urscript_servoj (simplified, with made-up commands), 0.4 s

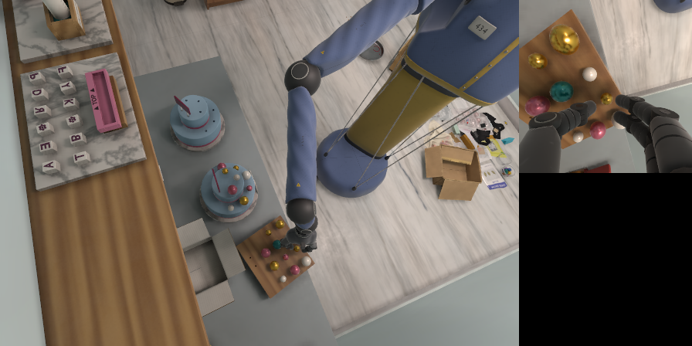R joints 65 24 -76 63 -68 -17 -5, 945 -104 110, 14 20 -97, -60 80 8, 30, tips 0 -27 177, 15 26 178, -15 25 178. Torso joints 935. Base. Camera 1157 -250 1262, -31 -13 -94, -57 82 7
servoj([1.1378, 0.4113, -1.3349, 1.1041, -1.1931, -0.2892, -0.0932])
rq_move(205)
set_thumb([0.000, -0.027, 0.177])
set_index([0.015, 0.026, 0.178])
set_middle([-0.015, 0.025, 0.178])
set_torso([0.935])
set_base([0.000, 0.000, 0.0000])

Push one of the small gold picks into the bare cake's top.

servoj([1.1159, 0.3898, -1.3460, 1.0557, -1.1538, -0.2868, -0.1294])
set_base([0.000, 0.000, -0.0001])
